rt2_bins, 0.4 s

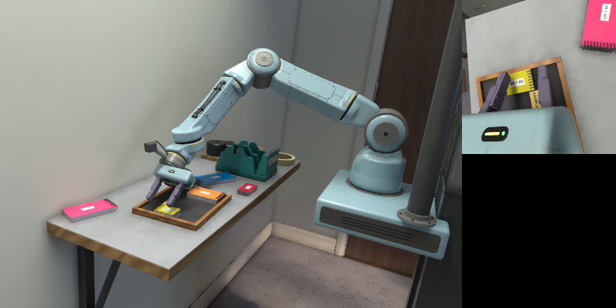R 539 454 847, 0 78 -63, 100 0 1, 50. Camera 1 1165 1229, 41 -87 -28, -89 -45 9

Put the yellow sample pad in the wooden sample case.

0 155 143 135 132 126 74 90
